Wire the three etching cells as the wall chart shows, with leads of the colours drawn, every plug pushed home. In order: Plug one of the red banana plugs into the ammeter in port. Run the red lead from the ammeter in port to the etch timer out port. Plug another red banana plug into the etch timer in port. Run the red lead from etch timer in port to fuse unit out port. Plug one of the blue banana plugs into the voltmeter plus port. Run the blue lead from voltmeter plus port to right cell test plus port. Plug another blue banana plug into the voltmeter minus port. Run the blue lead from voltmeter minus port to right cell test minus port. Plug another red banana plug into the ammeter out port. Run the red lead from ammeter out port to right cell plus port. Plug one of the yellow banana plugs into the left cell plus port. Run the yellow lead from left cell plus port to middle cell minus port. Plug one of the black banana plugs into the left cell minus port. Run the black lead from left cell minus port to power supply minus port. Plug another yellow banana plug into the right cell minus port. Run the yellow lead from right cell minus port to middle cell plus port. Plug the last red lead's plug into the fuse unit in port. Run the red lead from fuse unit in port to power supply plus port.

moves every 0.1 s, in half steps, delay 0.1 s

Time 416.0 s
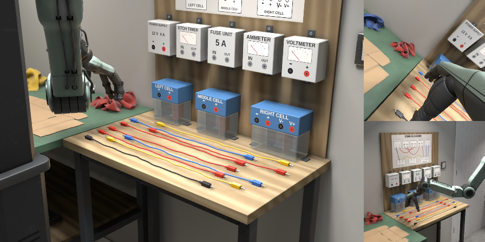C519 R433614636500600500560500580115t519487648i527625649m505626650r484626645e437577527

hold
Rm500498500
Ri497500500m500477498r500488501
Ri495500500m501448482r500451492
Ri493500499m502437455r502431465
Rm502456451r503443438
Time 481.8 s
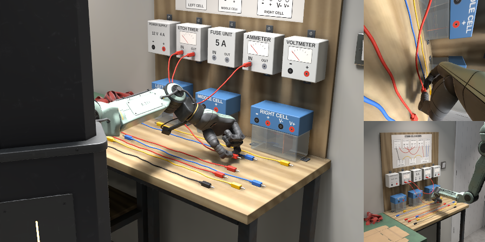C519 R542640583553570452564503577000t521543628i524569630m508552580r487549571e441589518

R476424476500468504500t502510495i502489494m500501497r500501497
R475422473500464504500t502512494i502488493r500501498
R471420473502460504500t503514493i503486492m500501499r500502499
R466418479502456504500t503516491i503484490
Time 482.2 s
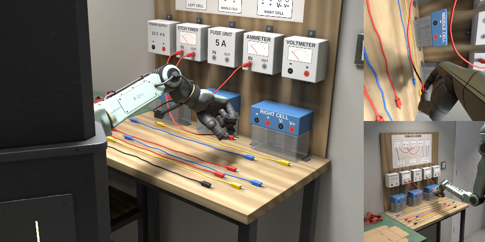C519 R538625579560571464547504588000t521543628i524569631m508553576r487550568e434592508

R463414490502450504500t503517491
R461416506502448504500t503518491i500483490
R464420523502448502500
R468426541502450502500
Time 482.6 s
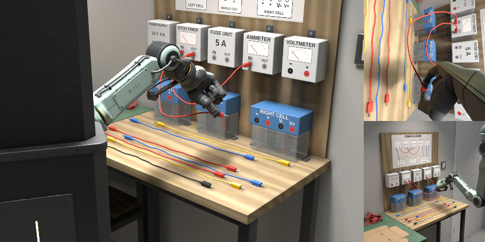C519 R529604577567573492508504600000t522543628i527568631m508554575r487552567e431592502

R472432558504448500500
R477438570504448498500
R480442580504448496500
R489450591506448497500
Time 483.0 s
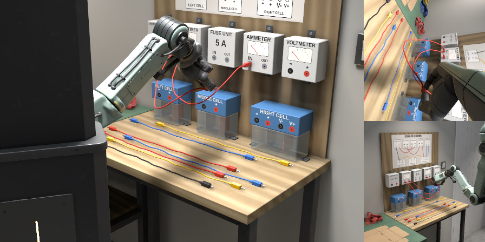C519 R524591588567573517474502597000t521543629i524569631m508554575r487552567e440591508

R502462597506448497500
R517474594504452496500
R536486588504458498500
R543496575502468500500
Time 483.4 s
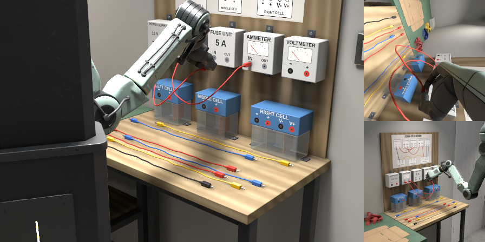C519 R522580611556568546436501577000t521543629i524569631m508554575r487552567e455585520

R539500554502482500500
R527500537
R518500524500498500500
R511498513t504517491i504483489
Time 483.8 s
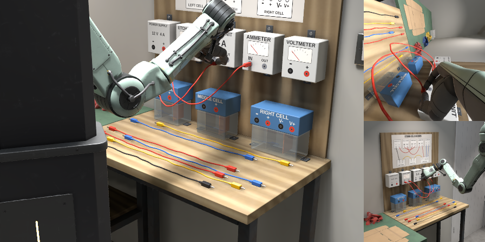C519 R530580624549568555425500566000t521543629i524569631m508554575r487552567e467577529

R505500507t503512493i503487492r500500499
Rt502508496i502491495m500501499
hold
hold
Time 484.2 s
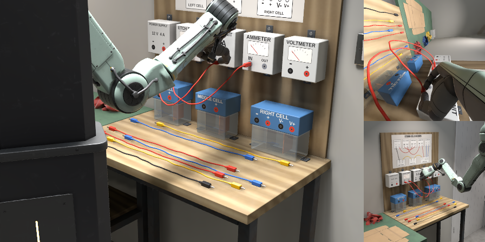C519 R532580626548568555425500566000t521543628i525569631m508554575r487552567e469576531

Rm500500501
R502498502500502502500
R506498503
R506498505498502502500
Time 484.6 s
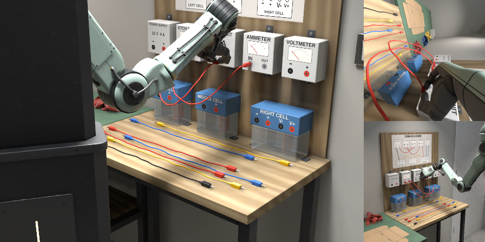C519 R532579627548568555425500566000t521543628i525569631m508555575r487552567e469576531

R506500505
R505500507500502500500
R505500507500502500500
R504498504
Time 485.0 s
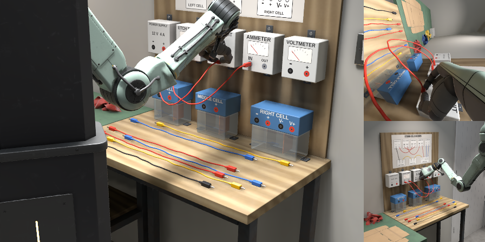C519 R533579628549569554426500567000t521543628i525569631m508555575r487552567e470575532

R504498504
R505500507
R505500507
R504500504
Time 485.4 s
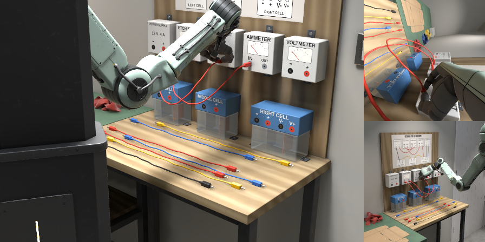C519 R534579629549569554426500567000t521543628i525569631m508555575r487552567e471574533

R506500505t502509496i502490494r500500501
R507500507t502511495i502488493
Rt502513494i502487492
R504500502t502514493i502485491
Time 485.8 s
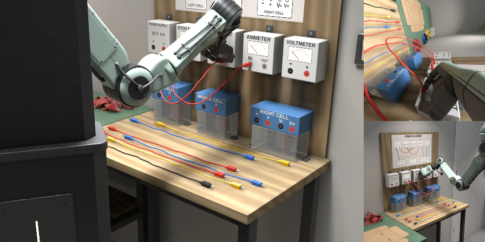C519 R535579630549569554426500567000t521543628i525569631m508555575r487552567e471573534

Rt503516492i503484490
Rt503518491i502482489
Rt503516492i501484490
Rt504518491i503482489
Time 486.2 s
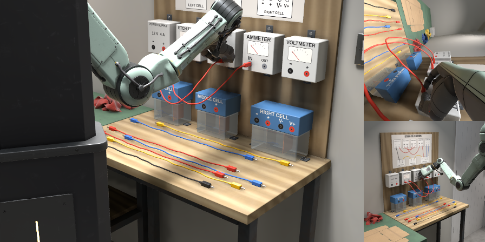C519 R535579630549569554426500567000t520543628i525569631m508555575r487552567e472573534

hold
Ri504482488
R504500502t505525485i505476483
R506500503t506527483i506474481
R506500505i506474480
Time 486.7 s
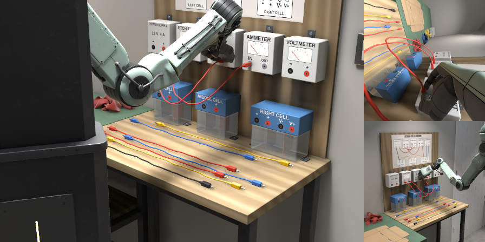C519 R535579630549569554426500567000t520543629i525569631m508555575r487552567e472573534

R507500507502498498500
R509500509
R511500511
R513500513502500498500
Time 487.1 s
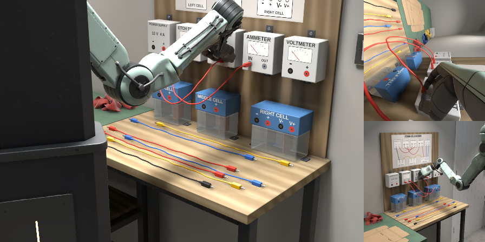C519 R536579631548568555425500567000t520543628i525569631m508555575r487552567e472572534

R515500514502498498500
R513500511
R513500513
hold
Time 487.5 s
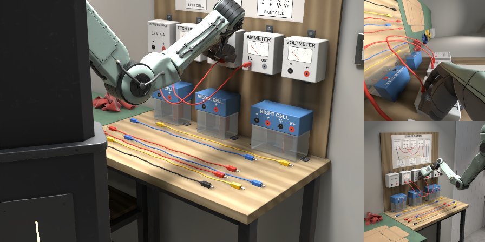C519 R536579632548568556425500566000t521543628i525569631m508555575r487552567e473572535

hold
R507500507t503515493i503485492
R504500504t499500500i500499500
R498502500t499499500i497501500
R495500493
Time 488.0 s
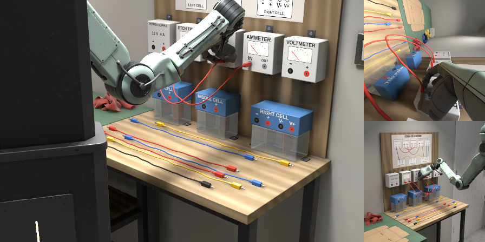C519 R537579632549567556425500566000t522543628i530568631m508555575r487552567e472572534

R487490485t500499500i499501500
R477484470500504502500t500499499i500501499
R467482445502512502500t500495500i499505499m500500501r500500501
R461486426502522502500t501492501i499508499m500499506r500498505
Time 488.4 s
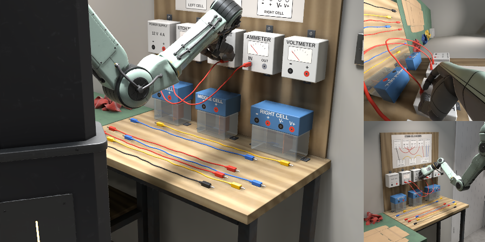C519 R534578628549568555426499567002t521541628i525570631m508555576r487552567e470574532

R469502410502530504500t501494501m500498509r500499506
R484526398503538506500i499503500m500498509r500499506
R504546394501540506500m500500507r500499506
R522560398500540504500r500498505
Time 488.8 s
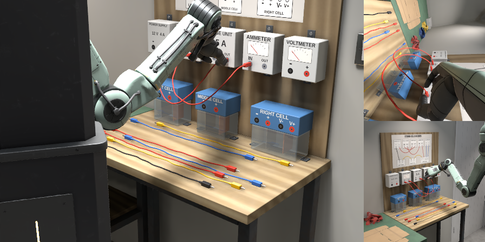C519 R528578609558568545442496582012t522534629i524578630m508552584r487551574e457584519

R532568403500540502500m500500503r500498504
R535572407500540502500r500499502
R535576411500540502500
R535580415498540500500
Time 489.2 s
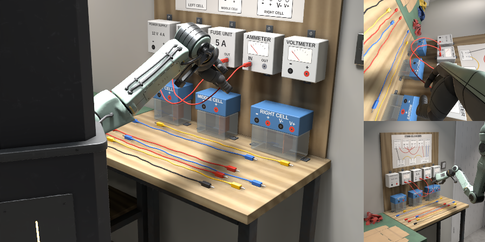C519 R535592586567570526469494595012t522534629i523578631m508552589r487548579e443591507

R535584415498540500500
R534588417498542500500
R536588421496540498500
R536586425496538498500
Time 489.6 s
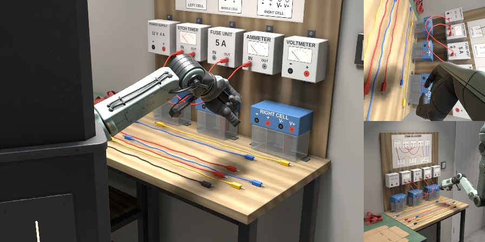C519 R543610567571571505499494600012t522534629i523578631m508552589r487548579e431593500

R531580433496534498500
R526570444496526498500
R520558458498518500500
R515544469498512500500
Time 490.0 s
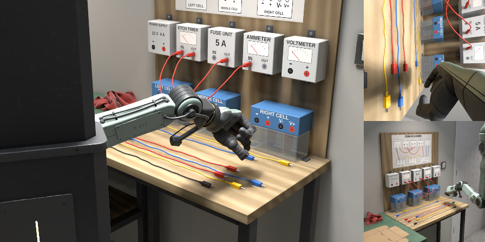C519 R550627551570570487523496597012t522534629i523578631m508552589r487548579e426593497

R508528481
hold
R500502498
hold
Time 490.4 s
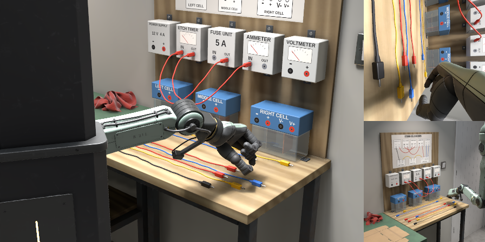C519 R552634547569570482528496596012t522534629i523578631m508552589r487548579e426593497

hold
R506512499
R517528496500502500500
R519540496
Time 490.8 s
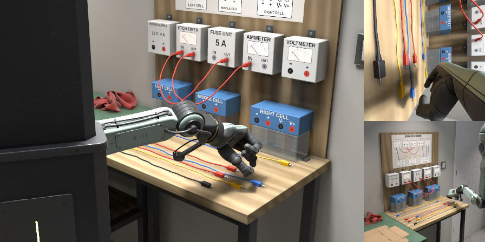C519 R553636546570570482528496596012t522534629i523578631m508552589r487548579e426593497

R515546495500502498500
R510540497
R504528498
R498516500
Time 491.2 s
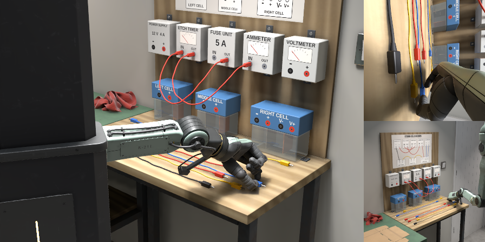C519 R556645545570569481529496596012t522534629i523578631m508552589r487548579e429593498

hold
Rt502500500
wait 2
Rt502504500i501496500
Rt501505500i500495500
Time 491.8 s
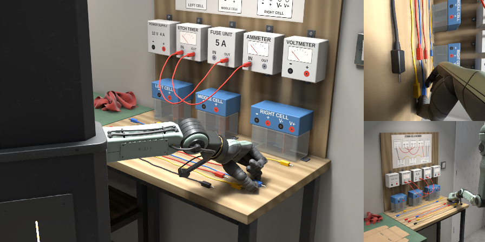C519 R556645545570569481529496596012t521534628i523578631m508552589r487548579e429593498

R498506500
Ri501495500
Ri501495500
Ri501495500
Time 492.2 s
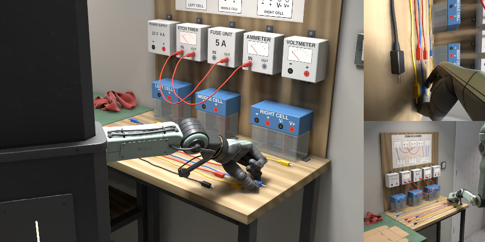C519 R556645546570569482529496596005t522539628i524575631m508552589r487548579e429593498

Rt501502500i501495500
Rt501503500i501494500
Rt500504500
Rt500499500i500499499
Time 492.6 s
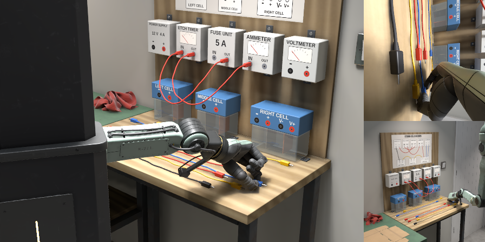C519 R556645546570569482529495595002t522541629i524571631m508552589r487548579e430593498

Rt501506497i501493496m500500498r500500498
Rt502513493i503487492m500499496r500500496
Rt502517491i503484491
Rm500500496r500500496
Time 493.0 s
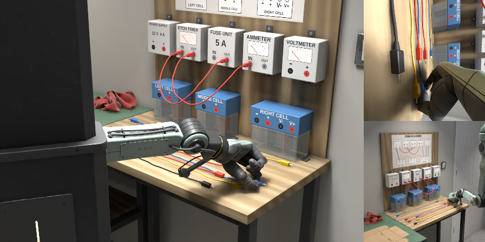C519 R556645546570569482529496595000t522542628i525569630m508552587r487548577e430593498

R494506499i500484492m500500496r500500497
R492504499t503516491m500500496r500500497
R496482498498496502500m500500496r500501497
R502448496498492500500m500500496r500501497
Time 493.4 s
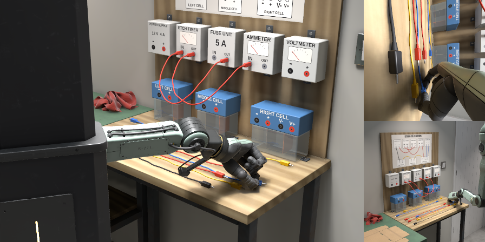C519 R556645546570569482529496595000t521543628i528568630m508552582r487548573e429593498

R507420495498482500500t503515492i500486492m500500496r500501497
R509402491496466502500t503513493i500487493m500501497r500501497
R517394492496454502500t504515492i501486492
R524396496496450502500t505517490i503484490m500502499r500502499
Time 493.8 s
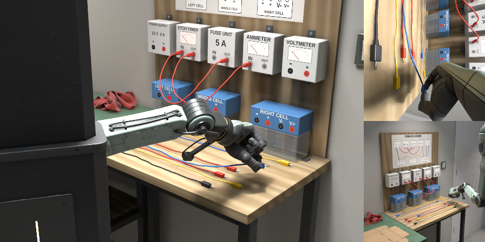C519 R557629545572569491515498599000t521542628i524568631m508552577r487550569e431593498

R532402505494448501500r500502499
R536406518494448499500m500501499
R537410528496448500500
R539414536498450502500
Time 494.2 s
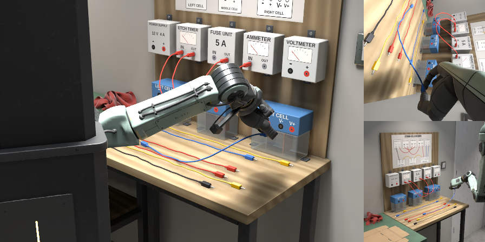C519 R562610546571569513481501598000t523543628i527568630m508554576r487552567e451589500

R541418548500452502500
R544428561502454500500
R545438571504458500500
R545448577504464500500
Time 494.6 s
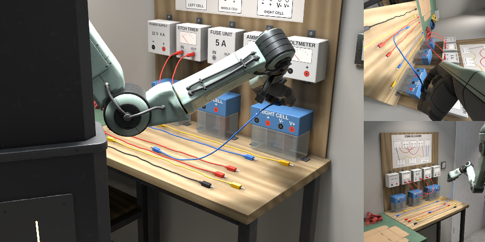C519 R571590559561569540443502582000t523543628i528568630m508554575r487552567e478577503

R543458575502472500500
R542472562502482500500
R535484548502490500500
R527492533
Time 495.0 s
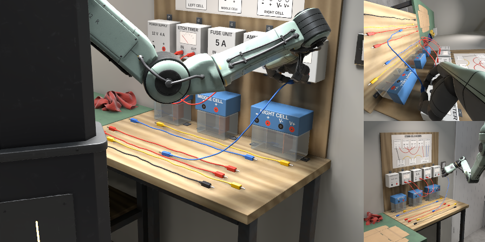C519 R581580575550568554426501567000t523543628i528568630m508554575r487552567e496561510

R516498520500500500500
R507500509t504516491i500486491
Rt504512494i499490494
Rt503508496i499494497m500500499r499500499
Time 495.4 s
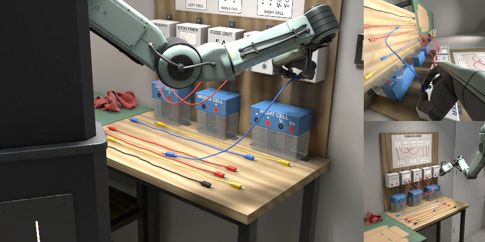C519 R585580581548568555425500566000t523542628i526568630m508554575r487552567e501555513

R498500498
hold
Rm500500501r500500501
hold
